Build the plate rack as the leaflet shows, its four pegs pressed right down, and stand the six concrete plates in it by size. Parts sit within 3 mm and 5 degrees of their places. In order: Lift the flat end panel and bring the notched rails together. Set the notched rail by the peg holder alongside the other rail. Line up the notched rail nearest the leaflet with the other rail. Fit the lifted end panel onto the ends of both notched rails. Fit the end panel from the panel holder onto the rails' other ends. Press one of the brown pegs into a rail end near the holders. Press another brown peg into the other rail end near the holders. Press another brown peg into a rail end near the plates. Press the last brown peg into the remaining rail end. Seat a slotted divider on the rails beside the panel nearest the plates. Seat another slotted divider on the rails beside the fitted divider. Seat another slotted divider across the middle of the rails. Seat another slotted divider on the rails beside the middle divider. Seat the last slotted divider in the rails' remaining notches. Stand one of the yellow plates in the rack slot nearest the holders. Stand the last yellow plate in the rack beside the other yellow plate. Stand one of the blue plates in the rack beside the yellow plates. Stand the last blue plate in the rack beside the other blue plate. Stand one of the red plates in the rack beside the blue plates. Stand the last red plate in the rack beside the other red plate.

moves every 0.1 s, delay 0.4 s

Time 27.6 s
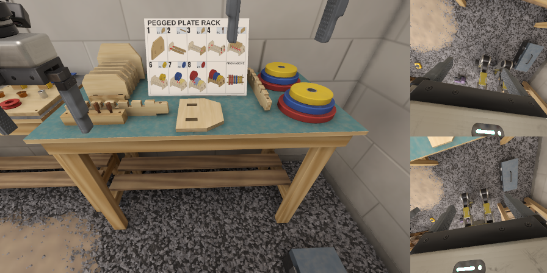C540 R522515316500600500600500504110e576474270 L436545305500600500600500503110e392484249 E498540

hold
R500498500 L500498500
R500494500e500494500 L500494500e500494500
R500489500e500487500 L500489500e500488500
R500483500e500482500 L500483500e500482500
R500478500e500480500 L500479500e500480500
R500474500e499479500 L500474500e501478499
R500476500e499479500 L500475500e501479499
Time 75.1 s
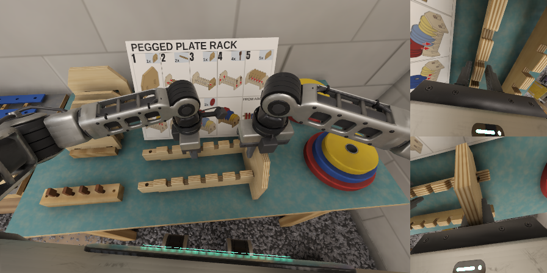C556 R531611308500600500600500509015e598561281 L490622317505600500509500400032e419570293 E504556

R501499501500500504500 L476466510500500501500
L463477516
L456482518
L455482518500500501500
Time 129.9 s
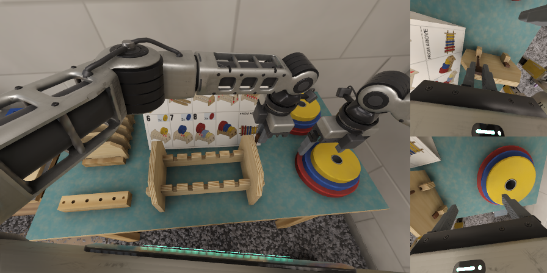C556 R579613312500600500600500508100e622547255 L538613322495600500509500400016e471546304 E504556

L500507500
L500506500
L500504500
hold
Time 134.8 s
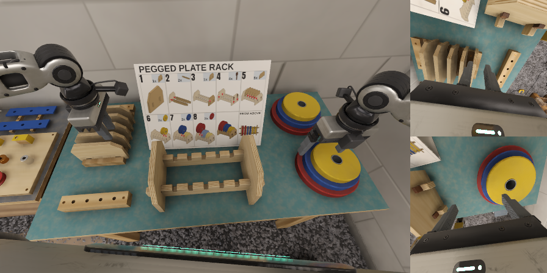C556 R579613312500600500600500508100e622547255 L424610323500600500509500400026e377536271 E504556

L488509500
L496503500
L500500500
hold
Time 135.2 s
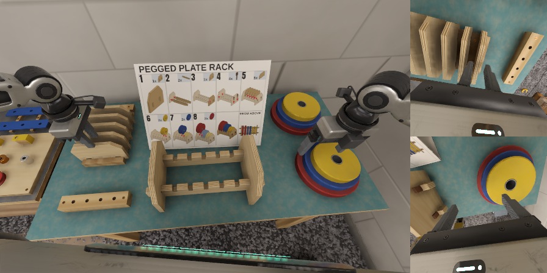C556 R579613312500600500600500508100e622547255 L409621323500600500508500400026e375537266 E504556

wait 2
L501511500
L501522499
L500524499e504505507
L500520500e504504507
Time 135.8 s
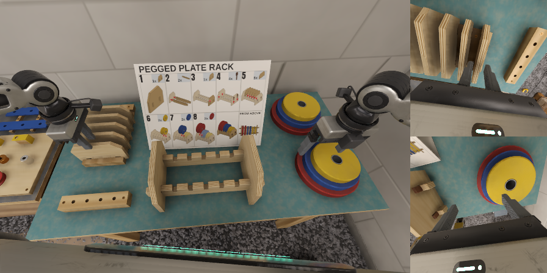C556 R579613312500600500600500508100e622547255 L408621323500600500508500400026e375537266 E504556

L501511501
hold
hold
L500499500501499500474
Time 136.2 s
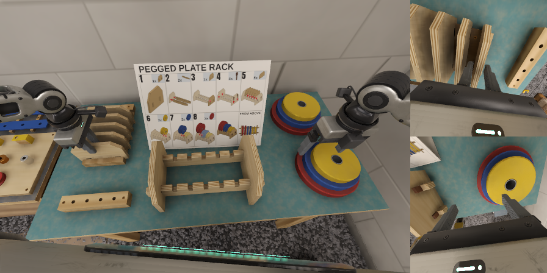C556 R579613312500600500600500508100e622547255 L409630323500600500508500400026e377540269 E504556

hold
L499500500500500500500
hold
L500500500
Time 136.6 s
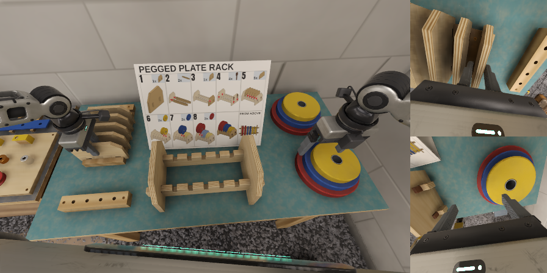C556 R579613312500600500600500508100e622547255 L409631323500600500509500400019e377540269 E504556

hold
hold
L500486500
L501472500
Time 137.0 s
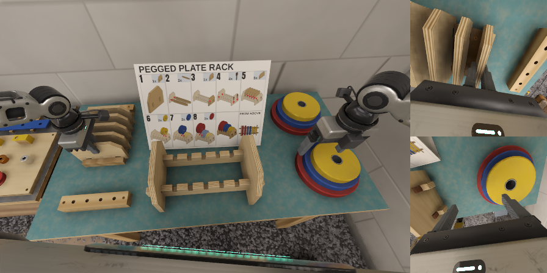C556 R579613312500600500600500508100e622547255 L409631323500600500509500400012e377540269 E504556

L507462499500496500500
L515458498500491500500
L522456497499487500500
L527456496499485499500
L530457495500484499500
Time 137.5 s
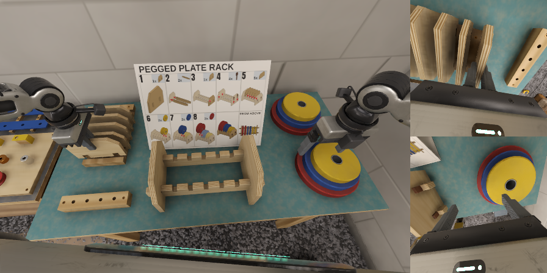C556 R579613312500600500600500508100e622547255 L410621322500600501511501401012e375537266 E504556

L532459495500483500500
L536464495499482500500e508490519
L541471495499482500500e511491524
L545480494500482500500
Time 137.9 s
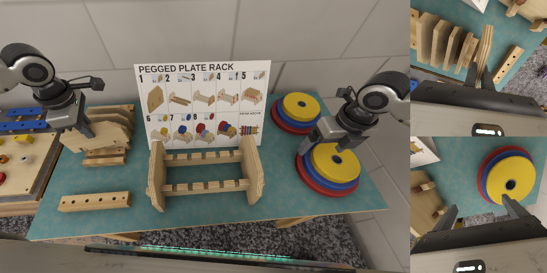C556 R579613312500600500600500508100e622547255 L421601321500600501533501406012e375533266 E504556

L549488493500482500500
L551494493500483499500
L552499493500483499500
L552500492499483500500
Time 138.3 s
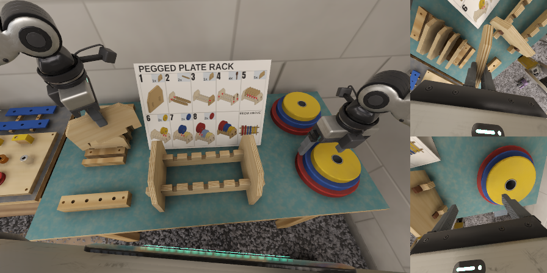C556 R579612312500600500600500508100e622547255 L439588318500600501557501418012e380530277 E504556

L552500492499483500500
L552500493500483499500
L552500493501483499500e542499527
L552502493500483499500
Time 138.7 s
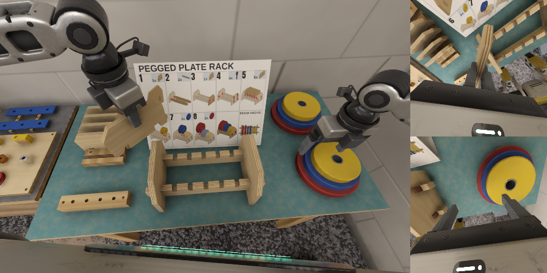C556 R579612312500600500600500508100e622547255 L462586315499600500576500435012e393531292 E504556

L551505493500483500500
L549512492500482500500
L547519493500482499500
L543527494500482499500
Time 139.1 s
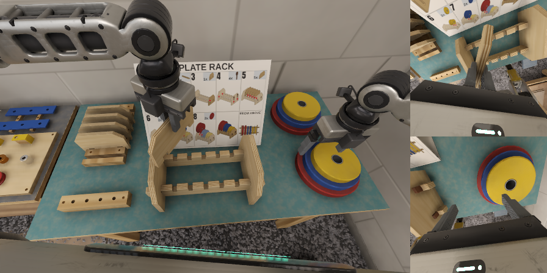C556 R579613312500600500600500508100e622547255 L487588312500600500592500460012e413532305 E504556

L538533495500483499500
L534535495500484499500
L530533496501485500500
L523527497501488500500e524512497
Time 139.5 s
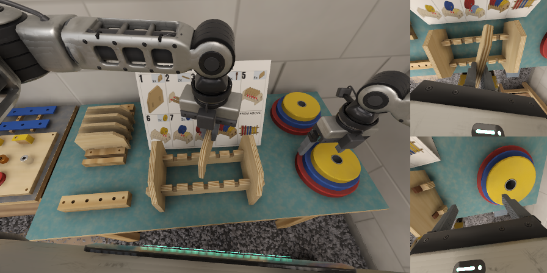C556 R579613312500600500600500508100e622547255 L507597309500600500599500486012e433538310 E504556

L516519498500492499500e516508497
L507509500
L502502500500499500500
hold
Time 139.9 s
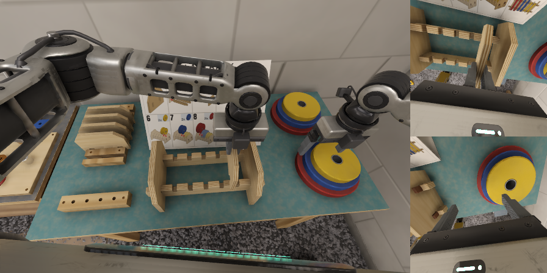C556 R579613312500600500600500508100e622547255 L519609307500600500600500505012e447546309 E504556

hold
L499500500
hold
hold
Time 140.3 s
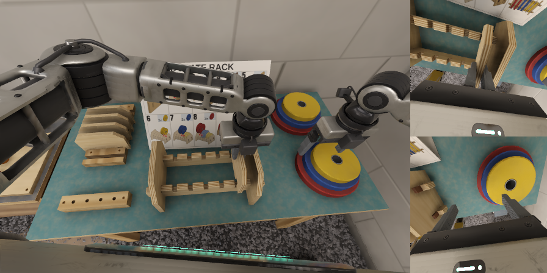C556 R579613312500600500600500508100e622547255 L521612307500600500600500508012e449547309 E504556

hold
L500502501
L500506502
L500512501
L500516500
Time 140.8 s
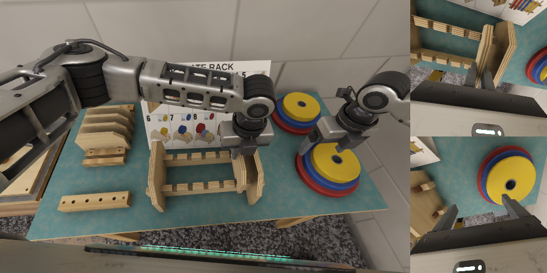C556 R579613312500600500600500508100e622547255 L521612307500600500600500508012e449547309 E504556

L500514500
L500508500
L500506500
L500505500
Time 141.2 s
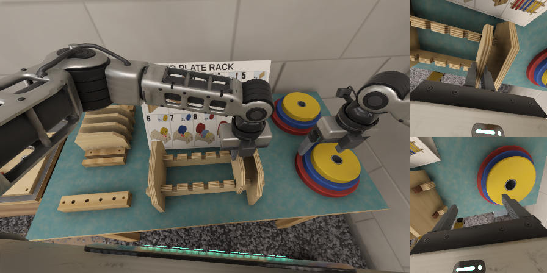C556 R579613312500600500600500508100e622547255 L521617308500600500600500508012e449550308 E504556

L500503500
hold
hold
hold
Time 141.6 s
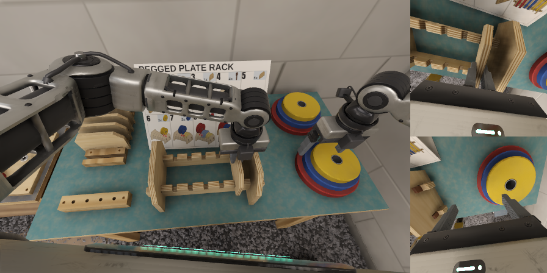C556 R579613312500600500600500508100e622547255 L521620308500600500600500508012e450552308 E504556

L500507500
L500514500
L500510500
L500503500500500500513
hold
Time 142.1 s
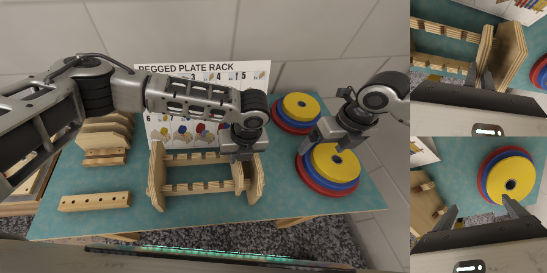C556 R579613312500600500600500508100e622547255 L521621308500600500600500508012e450552307 E504556

hold
hold
hold
hold
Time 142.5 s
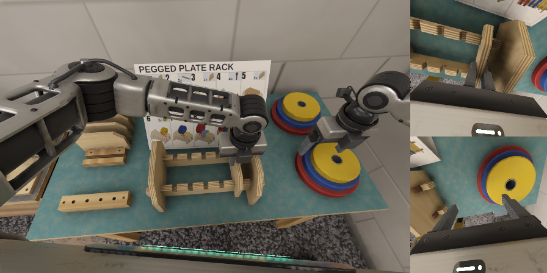C556 R579613312500600500600500508100e622547255 L521624308500600500600500508025e450554307 E504556

L500485500
L498470500500501500500
L487464503500506500500
L474465506500511500500e473476508
L464470508500515500500
L459477509500517500500
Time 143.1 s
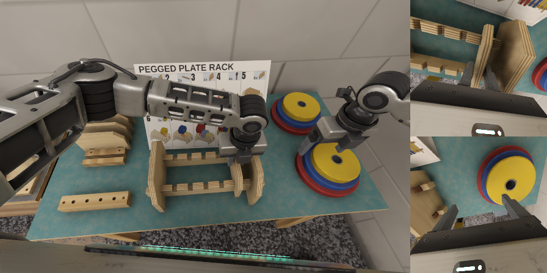C556 R579613312500600500600500508100e622547255 L520618308500600500600500508025e449551308 E504556

L456484510500518500500
L454489510500519501500
L454495511500519501500
L453499511499518500500e457491486
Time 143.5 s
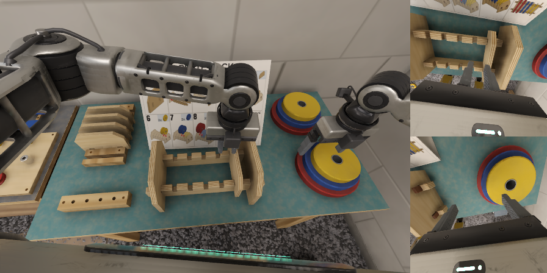C556 R579613312500600500600500508100e622547255 L508605310501600500599499490025e434542310 E504556

L452503511499518500500e458492483
L452505511500519501500
L452506511500519501500
L451506511500518500500
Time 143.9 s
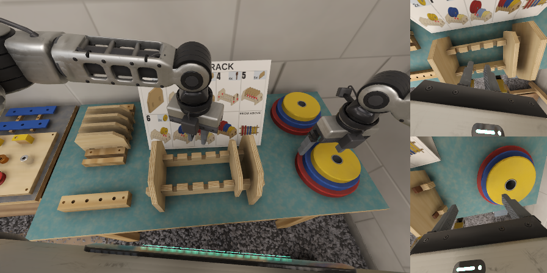C556 R579613312500600500600500508100e622547255 L485602315501600500591499459025e414538305 E504556

L451507511500518500500
L452507511501519501500
L452507511501519501500e474494475
L452507511500519500500e479494477
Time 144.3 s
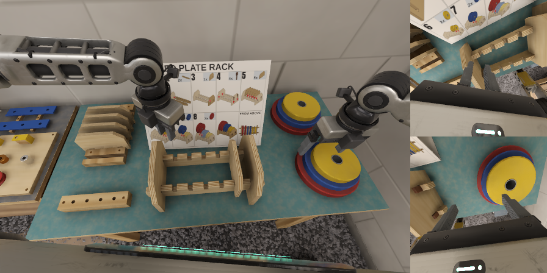C556 R579613312500600500600500508100e622547255 L464604320501600500576499435025e397536295 E504556

L453509511500519500500
L453512510500519501500
L454515510500519501500
L456517511500518500500
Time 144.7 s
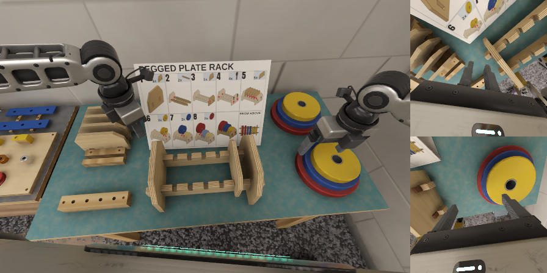C556 R579613312500600500600500508100e622547255 L443607325501600500555500416025e385534284 E504556

L458519510500518500500
L461519509501517500500
L469516507501513500500
L479511505500509501500
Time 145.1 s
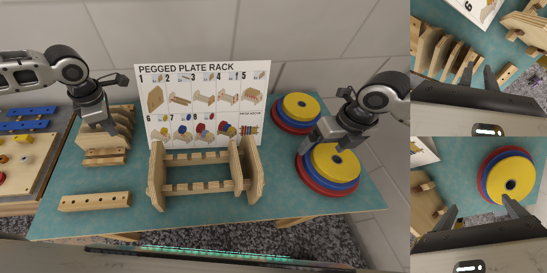C556 R579613312500600500600500508100e622547255 L425612329500600500533500405025e380535276 E504556

L490505502500505501500
hold
L500500500
hold
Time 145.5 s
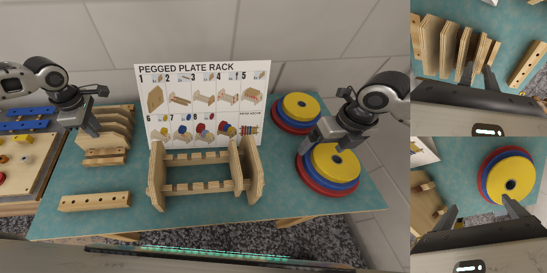C556 R579613312500600500600500508100e622547255 L409620332501600500511500401025e379537273 E504556

hold
hold
L500512500
L499523499e505504508
L499525499e505506507
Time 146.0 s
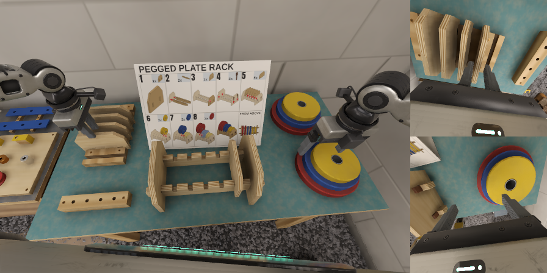C556 R579613312500600500600500508100e622547255 L408621333500600500508500400025e379537273 E504556

L500519501
L500511500
L500503500
hold
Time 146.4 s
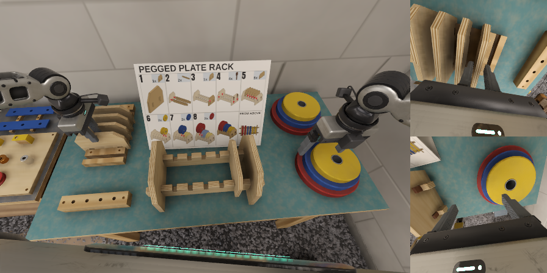C556 R579613312500600500600500508100e622547255 L408628332500600500508500400025e380538275 E504556

L500500500500500500475
hold
hold
hold
hold
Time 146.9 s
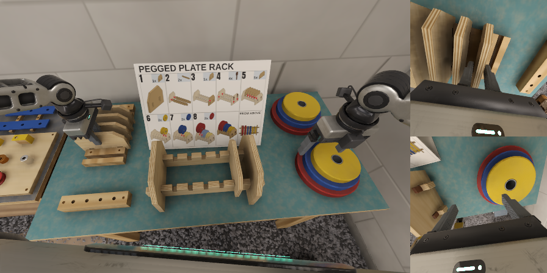C556 R579613312500600500600500508100e622547255 L408631333500600500508500400025e381540276 E504556

hold
L500485500
L501470500500499500500
L508460498500495500500
L516455496500490500500
L523453494500486500500
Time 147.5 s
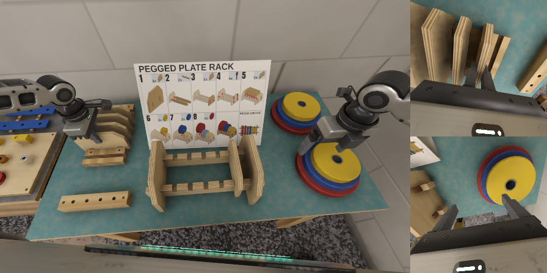C556 R579613312500600500600500508100e622547255 L408629332500600500508500400012e380539275 E504556

L527454493499483500500
L530456493499481500500e501487504
L532458492500481500500e503487507
L536465490500481500500e506490511
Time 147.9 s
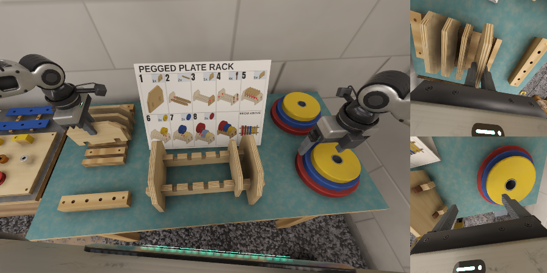C556 R579613312500600500600500508100e622547255 L412612331500600501519501402012e377533272 E504556

L541474490499481499500e509494517
L546484489499481499500e515495522
L550492488500481500500e520495527
L552497486500481500500
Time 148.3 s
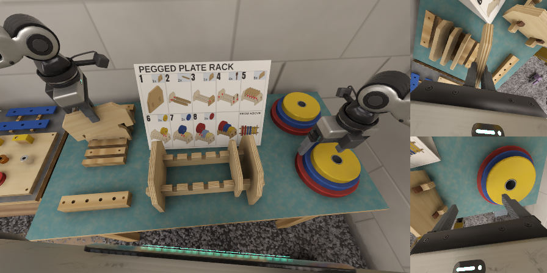C556 R579613312500600500600500508100e622547255 L426593328499600501546501411012e379529275 E504556

L553499486500481500500
L553500486500481499500
L553500486500481499500
L553501487500481499500
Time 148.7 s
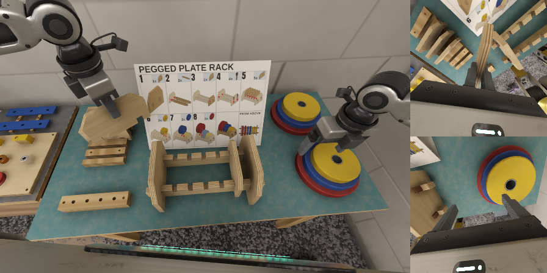C556 R579613312500600500600500508100e622547255 L447587323499600500569501428012e387527286 E504556

L553503487500481500500e544501527
L550510487500481500500e544502524
L546517488500481499500
L542526489500481499500
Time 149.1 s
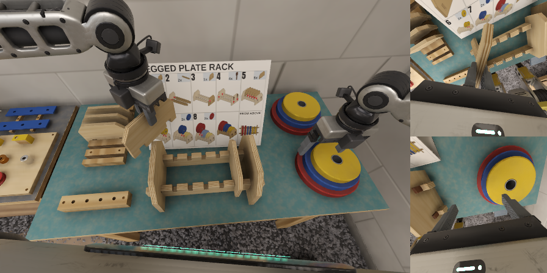C556 R579613312500600500600500508100e622547255 L470587317500600500587501450012e403528300 E504556

L539533490500481499500
L535536491500482500500
L530535492500484500500
L523529494501487499500
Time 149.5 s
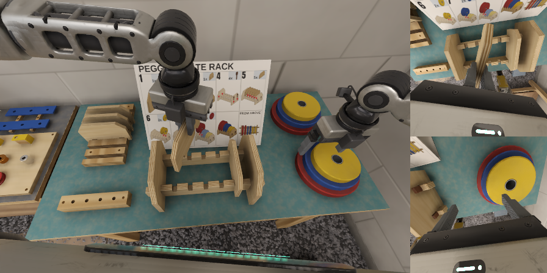C556 R579612312500600500600500508100e622547255 L491593311500600500597500477012e422531309 E504556

L515520497501491499500
L507510499
L502503500500499500500
L500500500
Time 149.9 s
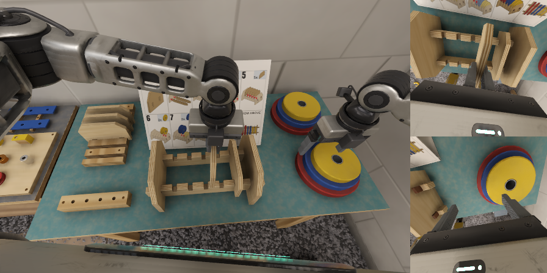C556 R579612312500600500600500508100e622547255 L507609307499600500600501505012e436541310 E504556

hold
hold
hold
L500501499
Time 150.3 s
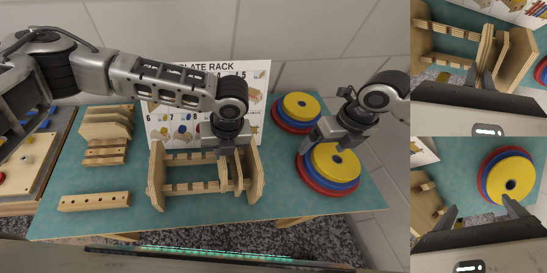C556 R579612312500600500600500508100e622547255 L509612307500600500600500508012e439543310 E504556

L500504498
L500511499
L500516500
L500513500
L500508500
L500506500e502499500
